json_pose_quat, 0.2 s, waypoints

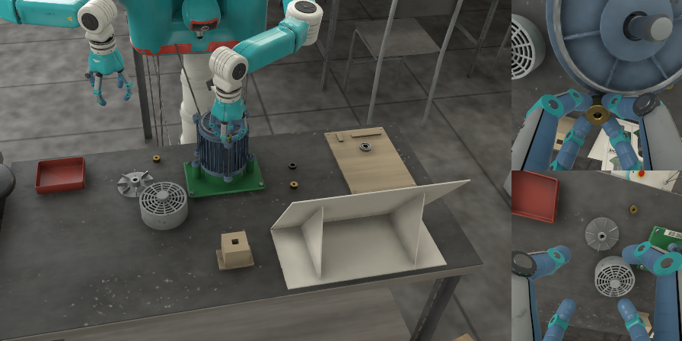R 422 -261 302, -1 0 -100, 51 86 0, 66, tips 0 -40 123, 39 0 123, 0 40 123, -40 0 123. L 539 18 219, -1 -1 -100, -91 41 0, 16, tips 0 16 123, 15 0 123, 0 -14 122, -15 0 123. Base. Camera 1606 -150 1118, -71 16 -69, 19 98 4
{"right": {"position": [0.422, -0.261, 0.302], "rotation": [0.003, -0.262, -0.965, 0.001], "gripper": 0.066, "thumb": [0.000, -0.040, 0.123], "index": [0.039, 0.000, 0.123], "middle": [0.000, 0.040, 0.123], "ring": [-0.040, 0.000, 0.123]}, "left": {"position": [0.539, 0.018, 0.219], "rotation": [0.004, 0.545, -0.838, 0.001], "gripper": 0.016, "thumb": [0.000, 0.016, 0.123], "index": [0.015, 0.000, 0.123], "middle": [0.000, -0.014, 0.122], "ring": [-0.015, 0.000, 0.123]}, "base": [0.000, 0.000, 0.000]}

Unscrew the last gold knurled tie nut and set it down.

{"right": {"position": [0.421, -0.262, 0.301], "index": [0.040, 0.000, 0.123]}, "left": {"position": [0.539, 0.017, 0.219], "rotation": [0.004, 0.723, -0.691, 0.001], "gripper": 0.001, "thumb": [0.000, -0.002, 0.113], "index": [-0.010, 0.000, 0.107], "middle": [0.000, 0.009, 0.108], "ring": [0.010, 0.000, 0.107]}}
